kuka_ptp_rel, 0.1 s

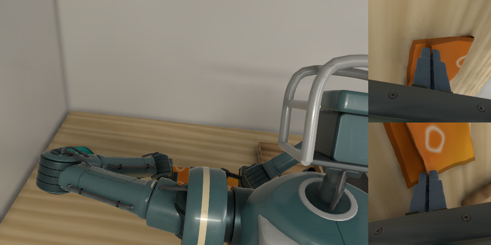R joints 102 -5 -125 105 -123 62 34, 429 61 831, 54 7 -84, 84 -1 54, 2. L joints 91 78 -119 127 40 -47 158, 428 309 831, 54 -7 -84, 84 -1 54, 2. Torso joints 360. Base. Camera -427 264 1675, 82 0 -57, 6 -99 8

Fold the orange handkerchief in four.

R: PTP_REL {A1 -0.27, A2 -0.14, A3 -0.14, A4 0.08, A5 -0.32, A6 0.14, A7 0.38}
R: GRIP(0.0)
L: PTP_REL {A1 -0.34, A2 0.02, A3 -0.08, A4 -0.07, A5 -0.49, A6 0.22, A7 0.26}
L: GRIP(0.2)
